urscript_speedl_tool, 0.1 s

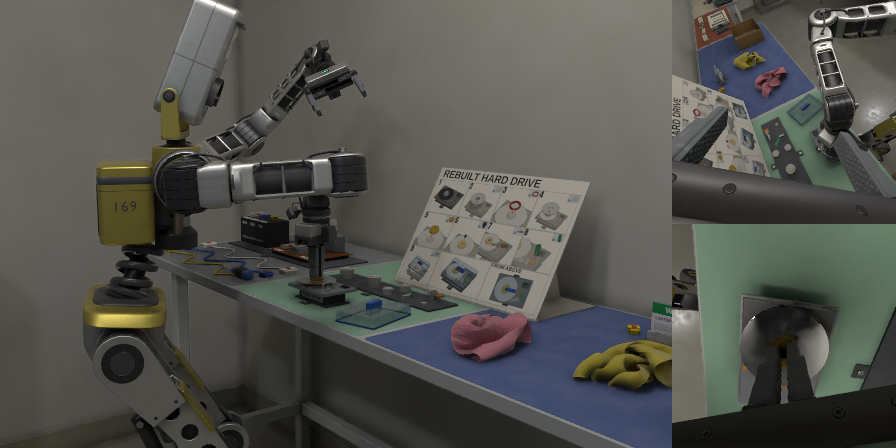R -45 397 1758, 0 100 0, 54 0 84, 8. L 11 1 1922, 30 53 -79, -92 39 -8, 110. Base. Camera 1259, 0 16 99, 100 0 0

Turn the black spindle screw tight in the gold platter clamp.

speedl(in_tool([0.000, 0.000, 0.000, -0.01, 0.00, 2.03]), a=5) # right
rq_move(240) # right
speedl(in_tool([0.000, 0.000, 0.000, 0.00, 0.00, 0.00]), a=5) # left
rq_move(0) # left
set_base([0.000, 0.000, 0.00])
